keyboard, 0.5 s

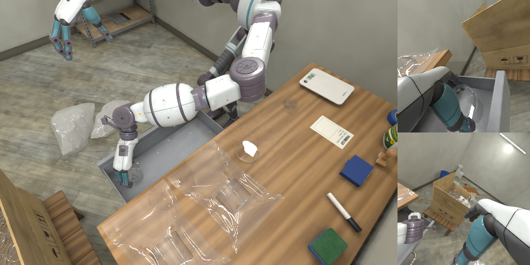R -352 402 631, 0 100 0, -75 0 -67, 119, tips 21 -14 152, 30 130 154, 6 130 155. L -281 821 389, 0 100 0, 6 0 100, 81, tips 22 -7 153, 30 -109 155, 6 -109 155. Camera 1544, 1 81 58, 100 -1 0

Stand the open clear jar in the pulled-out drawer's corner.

L> d4 f21 s2 x15
